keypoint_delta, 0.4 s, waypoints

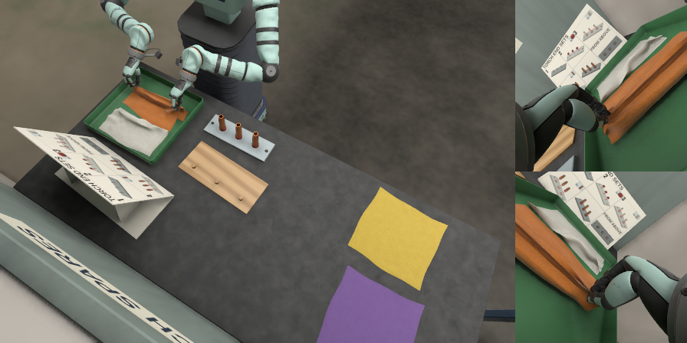R -492 979 846, -12 97 -22, -49 -25 -83, 0, tips 14 23 105, 17 35 103, 3 36 104. L -301 980 748, -13 97 -21, 49 25 84, 0, tips 9 -39 102, 18 -44 105, 3 -51 104. Base. Camera 1028, 2 91 42, 100 -2 0

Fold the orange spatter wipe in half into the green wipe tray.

R508515513495498492495497493t502529489i498487492m501494496 L509514513493499491494497492t506480490i498518491m500507497 B500500500
